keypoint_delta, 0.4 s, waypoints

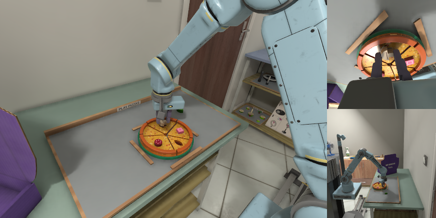R 18 387 513, 0 100 0, 98 0 21, 25. Base. Camera 1240, 4 55 83, 100 -8 0

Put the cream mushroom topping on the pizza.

R500507500504500501495500499 B500500500
